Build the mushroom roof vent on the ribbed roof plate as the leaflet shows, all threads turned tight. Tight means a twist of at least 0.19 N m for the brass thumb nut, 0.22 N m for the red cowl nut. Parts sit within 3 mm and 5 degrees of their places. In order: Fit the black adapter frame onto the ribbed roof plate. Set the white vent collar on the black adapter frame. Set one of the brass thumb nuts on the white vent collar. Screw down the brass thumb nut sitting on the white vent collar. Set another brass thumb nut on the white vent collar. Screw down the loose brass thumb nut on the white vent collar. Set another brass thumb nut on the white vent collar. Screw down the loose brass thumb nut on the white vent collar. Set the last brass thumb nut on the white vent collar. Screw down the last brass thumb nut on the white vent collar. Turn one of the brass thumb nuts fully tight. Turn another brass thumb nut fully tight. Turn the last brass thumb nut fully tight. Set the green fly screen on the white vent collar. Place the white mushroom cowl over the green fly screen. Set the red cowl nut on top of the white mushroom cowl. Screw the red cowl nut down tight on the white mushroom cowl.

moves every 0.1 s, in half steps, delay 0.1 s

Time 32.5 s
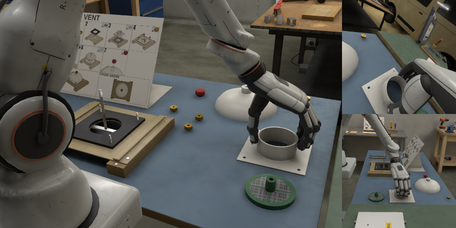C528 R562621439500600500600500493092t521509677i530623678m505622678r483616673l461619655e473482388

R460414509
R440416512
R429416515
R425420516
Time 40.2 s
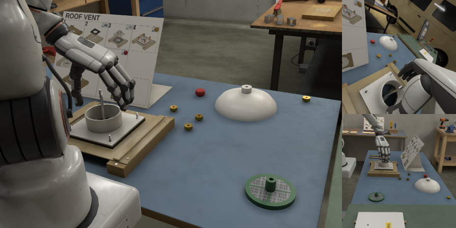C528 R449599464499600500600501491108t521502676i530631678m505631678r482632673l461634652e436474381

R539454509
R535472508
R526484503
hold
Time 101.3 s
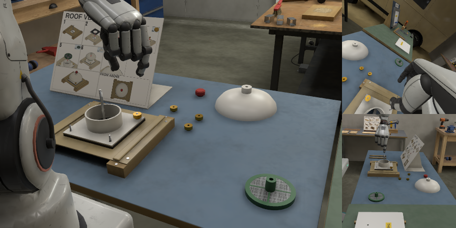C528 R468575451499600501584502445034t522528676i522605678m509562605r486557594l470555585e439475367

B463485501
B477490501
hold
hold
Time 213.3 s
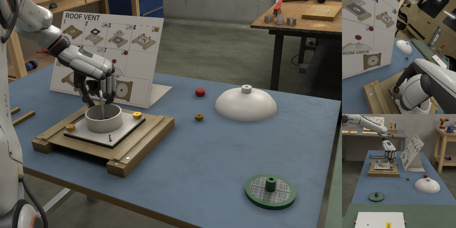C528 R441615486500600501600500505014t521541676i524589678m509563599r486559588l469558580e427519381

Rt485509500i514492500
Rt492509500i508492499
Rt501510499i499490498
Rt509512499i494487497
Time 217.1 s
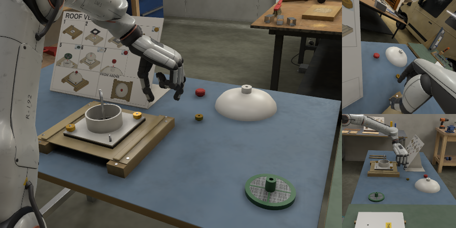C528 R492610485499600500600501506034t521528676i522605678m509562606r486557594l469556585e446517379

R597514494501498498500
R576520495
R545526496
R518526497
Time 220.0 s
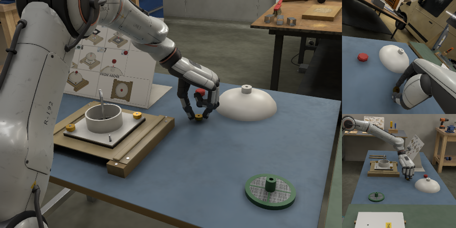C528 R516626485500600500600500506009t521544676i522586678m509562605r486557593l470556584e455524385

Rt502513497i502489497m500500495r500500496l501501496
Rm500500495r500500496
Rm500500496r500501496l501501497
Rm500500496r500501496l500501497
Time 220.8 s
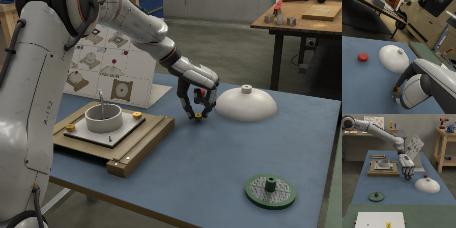C528 R515624484500600501600500507008t521545676i523585678m509562593r486558583l470558575e455523384

R443436459499486502500t503512497m500501498r499502498l500501498
R431442451499486502500
R428446446499486502500
R424458445499484502500
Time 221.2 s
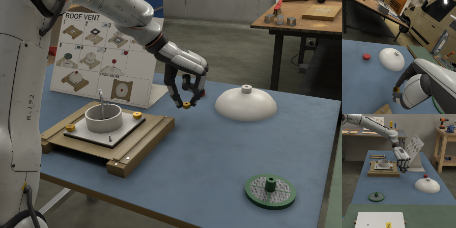C528 R504610476500600501599500515008t521545676i523585678m510563590r486560580l469559572e449512371

R420468444498484501500
R418482444498486501500
R417490441499486502500
R416496439499486504500
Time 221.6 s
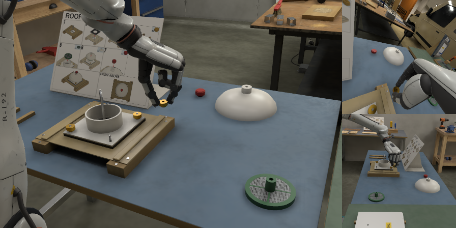C528 R485603463500600502596499528008t521545676i523585678m510563590r486560580l469559572e440502350

R415498440497484503500
R417500441497484503500
R417502441497486503500
R425506448499488504500
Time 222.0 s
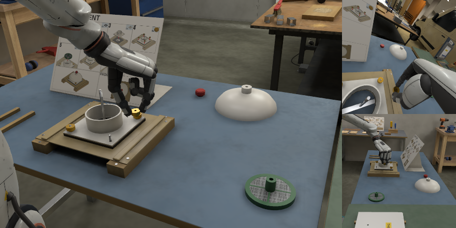C528 R469603452499600501593500537008t521545676i523585678m510563590r486560580l469559572e438499339

R436512455499488504500
R459520470497492503500
R479526486498496501500
R493518496
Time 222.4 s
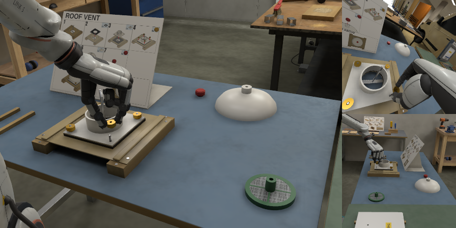C528 R456606442499600501590501544008t521545676i523585678m510563590r486560580l469559572e437498329

R501506498499498502500
hold
R501498498499500502500
Rt503513496i501490497m500501499r500501499
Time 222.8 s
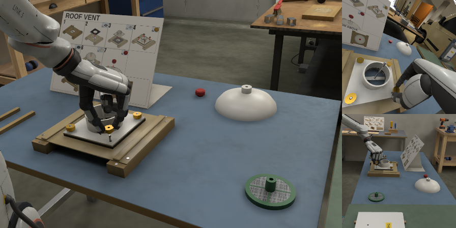C528 R455608442498600501589501546008t521545676i523585678m510563590r486560580l469559572e437498329

hold
hold
R502502499498500501500
R502504499496500501500
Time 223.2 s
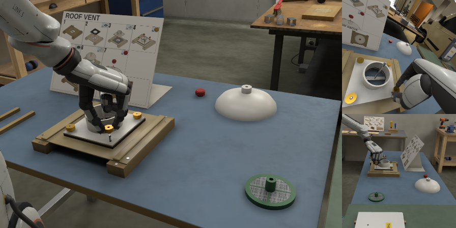C528 R455608442498600501589502545008t522545676i522585678m510564589r486561579l469559572e437498329

R502506499
R501506498
R501506498
R501506498
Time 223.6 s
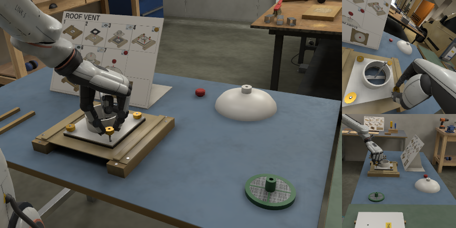C528 R455610442497600498589503545008t522545676i522585678m510564589r486561579l469559572e437498331

R501508498
R501508498
R501508498
R501508498
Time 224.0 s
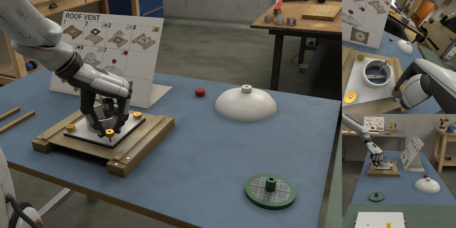C528 R455611442497600498589503545008t522545676i522585678m510564589r486561579l469559572e437498332

R501508498
R501508498
R501508498
R501508498
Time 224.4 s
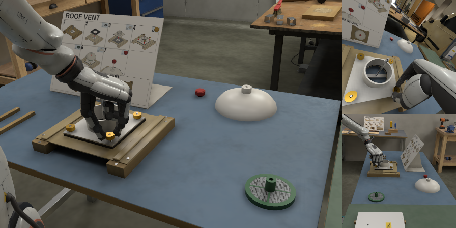C528 R455614441497600498589503545008t522545676i522585678m510564589r486561579l469559572e436498333

R501498498
hold
hold
hold
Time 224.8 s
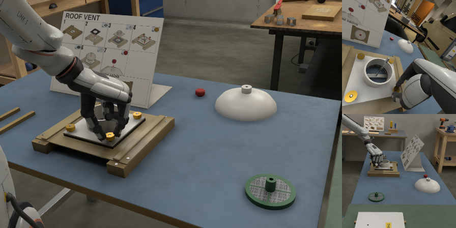C528 R455614442497600499589503545008t522545676i522585678m510564589r486561579l469559572e436498333

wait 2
Rt501514496i502486496
Rt501505498i501495498m500500502r500499502l500500501
R502500499t500495500i500505500m500500503r500499503l500499502
Rt498496500i502505500m500499504r500499503l501499503
Rt492498500i508503500m500499504r500500503l501499503
Rt485503500i513497500r500500503
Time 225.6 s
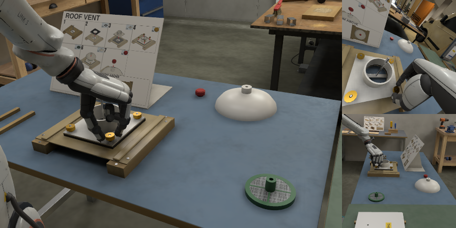C528 R455614442497600498589503545014t521541676i524589678m510563593r486559582l469558575e436498333

Rt484507500i515493500m500500503l501500502
Rt490509500i509492500r500499502
Rt499510500i501490499m500500502l500500502
Rt508512499i495488497r500500501
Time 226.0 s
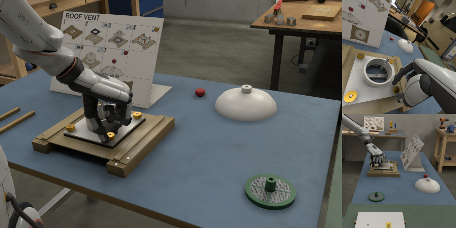C528 R455614442497600498589503545003t504549676i540582678m510563596r486559585l469558577e436498333

Rt510513498i493487496m500500501r500500501
Rt512508499i495491497
Ri495491497m500500501r500500501
Rt513508498i495492496
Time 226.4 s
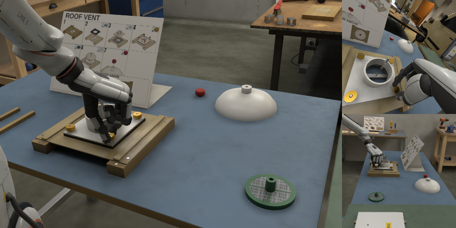C528 R455614442497600499589503545000t507551676i536579678m510563597r486559587l469558578e436498333

Rt513508497i494492496l501499501
Rt514509497i493491496
Rt515511497i494490496m500500501
Rt514512496i494489495
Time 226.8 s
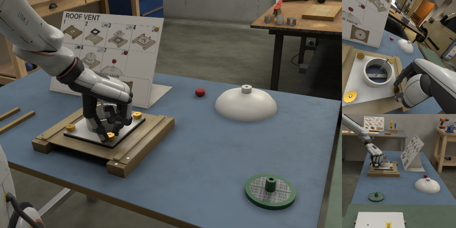C528 R455614442497600499589503545005t512547676i530583678m510563598r486559587l469557579e436498333

Rt512514496i496488496
Ri497488496r500500501
Rt502499499i498502500
Rt501496499i499505500
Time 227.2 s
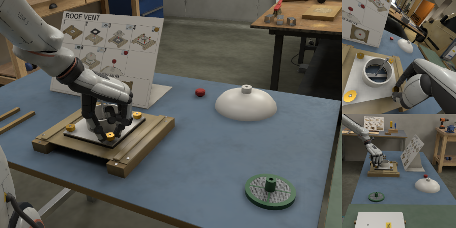C528 R455614441497600498589503545008t522545677i522584678m510563599r486559588l469557579e436498333

Rt500496499i501505500
Rt495498500i506503500
Rt488502500i512499500
Rt484506500i515494500
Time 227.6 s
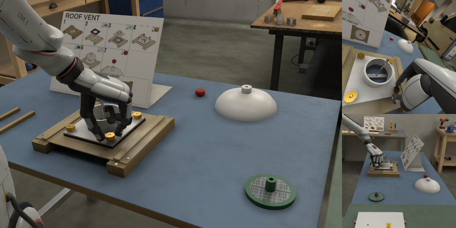C528 R455614442497600499589503545014t519541676i526589678m510563599r486559588l469557579e436498333

Rt486508500i512493500
Rt495509500i504491499
Rt505512499i497489498
Rt510513498i493486496
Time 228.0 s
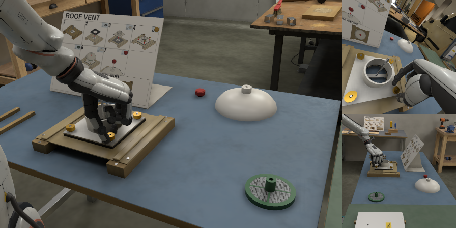C528 R455614442497600498589503545000t506552676i539578677m510563599r486559588l469557579e436498333

Rt512508499i495491497
Ri495492497
Rt512507499i495493497
Rt512508498i494492497
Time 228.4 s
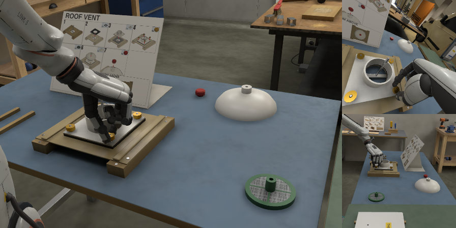C528 R455614442497600499589503545000t508551676i536578678m510563599r486559588l469557579e436498333

Rt513509497i494492496
Rt513510497i493491496
Rt514511496i494490495
Rt513513496i495489496
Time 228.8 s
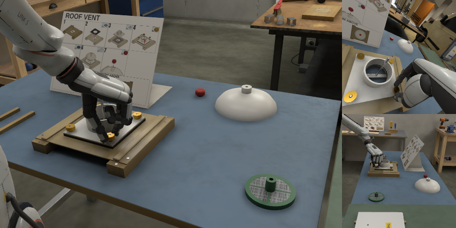C528 R455614442497600499589503545005t514546677i529582678m510563599r486559588l469557579e436498333

Rt512514496i497488496
Rt505500500i496502500
Rt503498500i498504500
Rt502496499i499505500
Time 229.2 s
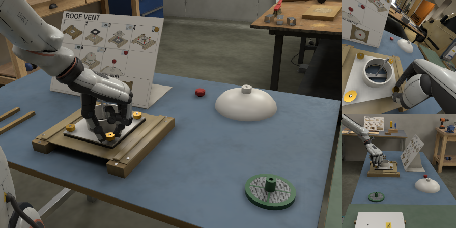C528 R455614441497600499589503545010t520543677i522586678m510563599r486559588l469557579e436498333

Rt498498499i503504500
Rt491500500i509501500
Rt485505500i514496500
Rt485508500i514492500
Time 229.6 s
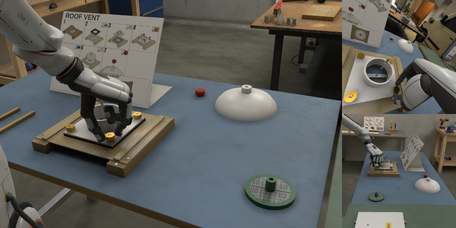C528 R455614442497600499589503545014t515541676i529589678m510563599r486559588l469557579e436498333

Rt492509499i508491499
Rt501510499i500490498
Rt509512499i495488497
Rt511513498i494488496
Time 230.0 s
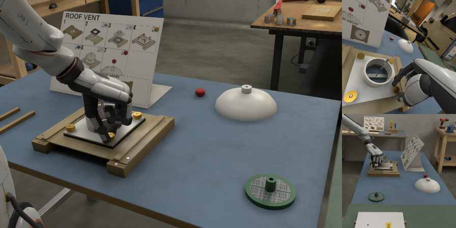C528 R455614442497600498589503545000t505551676i538578677m510563599r486559588l469557579e436498333

Rt512508499i495491497
Ri495492497
Rt512508498i494492496
Rt513509498i493492496
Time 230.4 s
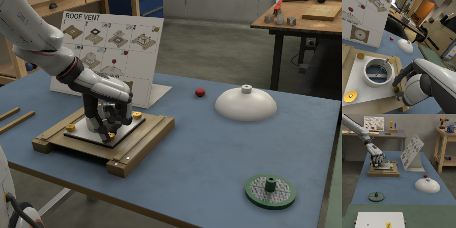C528 R455614442497600499589503545000t508550676i536579678m510563599r486559588l469557579e436498333

Rt514509497i493491496
Rt515511497i494490496
Rt513513496i495488496
Rt511514496i496488496
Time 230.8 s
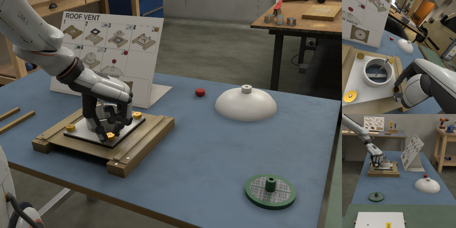C528 R455614441497600498589503545006t517546677i528583678m510563599r486559588l469557579e436498333

hold
Rt502498499i498503500
Rt501495499i499506500
Rt499496499i501505500
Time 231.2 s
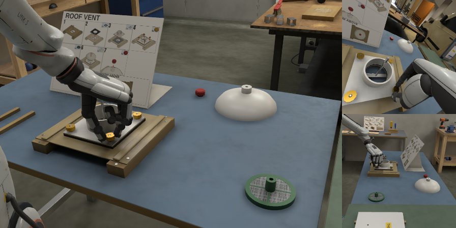C528 R455614441497600498589503545009t522544676i523586678m510563599r486559588l469557579e436498333

Rt493498500i506502500
Rt487503500i513497500
Rt484507500i515493500
Rt489509500i511492500
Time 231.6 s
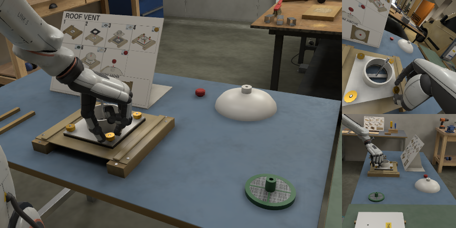C528 R455614442497600499589503545012t512542676i533587678m510563599r486559588l469557579e436498333

Rt497510500i502491499
Rt506512499i496489497
Rt510513498i493487496
Rt511508499i495492497
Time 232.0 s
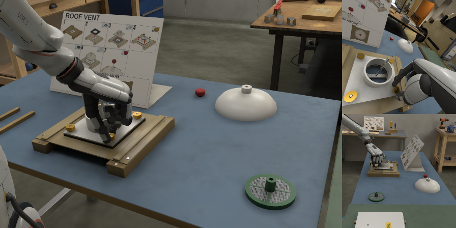C528 R455614442497600498589503545000t506552676i538577678m510563599r486559588l469557579e436498333

Rt511507499i495492497
Rt512507498
Rt513508497i495492496
Rt513509497i493492496
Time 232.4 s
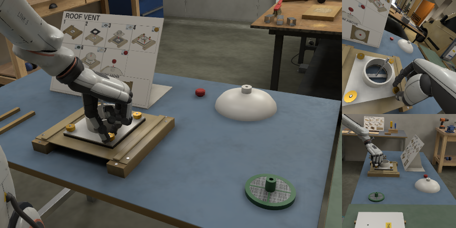C528 R455614442497600499589503545000t509550676i535579678m510563599r486559588l469557579e436498333

Rt514510497i493491496
Rt514511497i494490496
Rt513513496i496489496
Ri497488496
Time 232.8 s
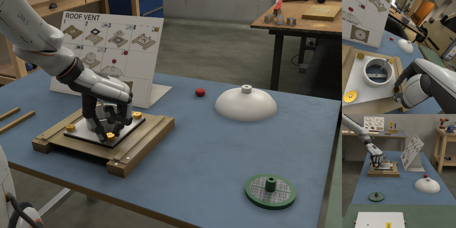C528 R455614441497600499589503545007t517545677i526583678m510563599r486559588l469557579e436498333

Rt505500499i497502500
Rt503497499i498505500
Rt502497500i500505500
Rt497498500i504503500
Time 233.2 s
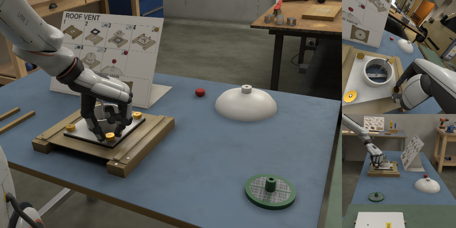C528 R455614441497600499589503545012t522542676i522587678m510563599r486559588l469557579e436498333

R501500498t489501500i510500500
Rt484506500i515495500
Rt485508500i513492500
Rt494509499i506491499
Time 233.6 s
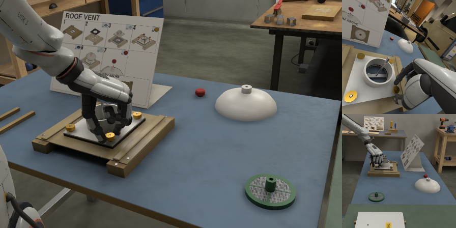C528 R455614442497600499589503545009t508544676i536586679m510563599r486559588l469557579e436498333

Rt503511499i498490498
Rt510513498i494487496
Rt512509499i494490497
Ri495491497
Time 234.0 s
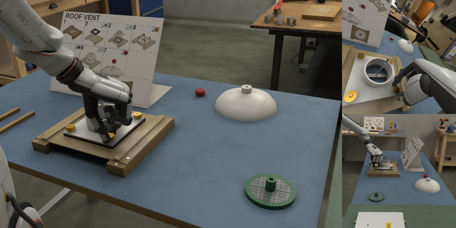C528 R455614441497600499589503545000t506552676i537578678m510563599r486559588l469557579e436498333

Rt512508499i495491497
Rt512508498i494491496
Rt513509497i493491495
Rt514510496i493490495
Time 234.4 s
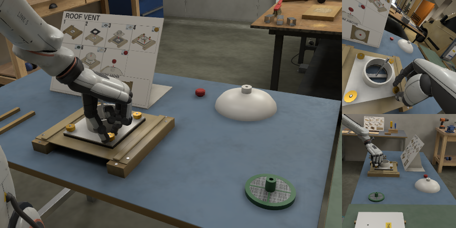C528 R455614442497600499589503545002t510549677i534581679m510563599r486559588l469557579e436498333

Rt513512496i494489495
Rt511513496i495488496
Rt510514496i497488496
Rt504500500i497501500
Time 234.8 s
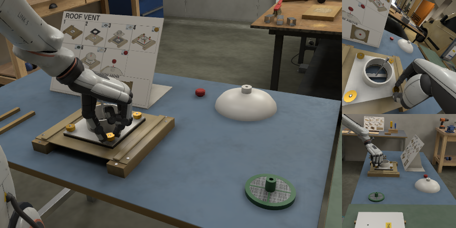C528 R455614441497600498589503545007t520545677i524584678m510563599r486559588l469557579e436498333

Rt502497500i499503500
Rt501495499i499505500
Rt499497499i502504500
Rt492499500i508501500
